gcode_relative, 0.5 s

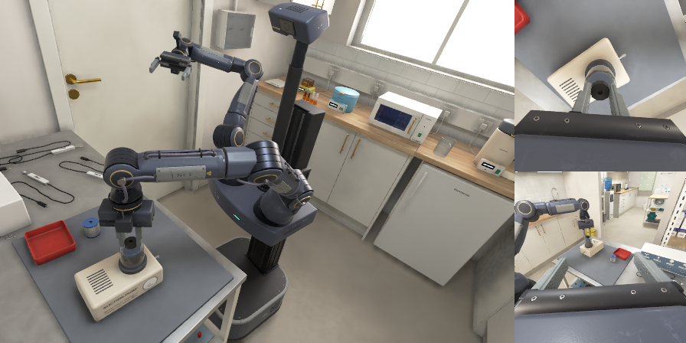R 270 -359 420, 68 70 -22, 72 -69 4, 110. L 607 136 172, 0 0 -100, -85 53 0, 29. Base. Camera 750 635 755, -62 -56 -55, -75 64 18

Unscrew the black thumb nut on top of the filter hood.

T1 G91 G1 X0.2 Y-0.3 Z-0.1
T2 G91 G1 X0.0 Y0.0 Z0.0 A-0.1 B0.0 C60.1 S0.0
